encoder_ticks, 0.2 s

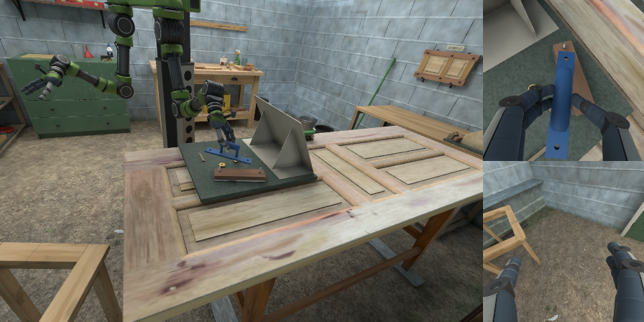R joints 10 2 124 55 -85 66, 596 -191 999, 83 12 -54, 14 -99 0, 126, tips 0 -75 146, 12 74 147, -12 74 147. L joints 74 14 112 18 -81 119, 223 756 950, -17 46 -87, 94 34 0, 21, tips 0 18 144, 12 -20 146, -12 -20 146. Torso joints 584. Base. Camera 899 1270 1373, -72 -47 -51, -59 80 10
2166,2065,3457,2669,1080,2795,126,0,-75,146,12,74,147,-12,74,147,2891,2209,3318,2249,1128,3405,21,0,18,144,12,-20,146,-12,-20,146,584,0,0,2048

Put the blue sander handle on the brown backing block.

2166,2065,3457,2669,1080,2794,126,0,-75,146,12,74,147,-12,74,147,2893,2218,3302,2150,1163,3509,6,0,-5,132,12,2,137,-12,1,137,584,0,0,2048
